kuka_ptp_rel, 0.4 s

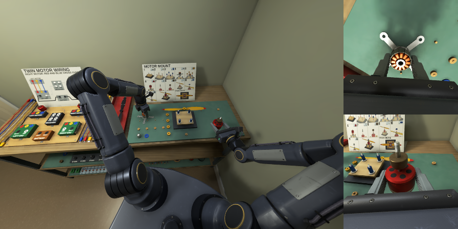R joints 19 42 11 130 -42 -53 -18, 504 -99 132, 78 57 -26, 59 -81 0, 57. L joints 29 37 8 91 -32 48 -32, 473 398 47, 0 0 -100, -48 -88 0, 44. Torso joints 569. Base. Head 20 52. Camera 44 26 716, 58 21 -79, 35 -94 0

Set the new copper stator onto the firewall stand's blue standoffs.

R: PTP_REL {A1 0.04, A2 -0.01, A3 -0.01, A4 0.05, A5 -0.04, A6 -0.05, A7 -0.01}
R: GRIP(47.4)
L: PTP_REL {A1 -0.47, A2 -2.43, A3 0.79, A4 -0.14, A5 0.87, A6 2.76, A7 -1.19}
L: GRIP(33.5)
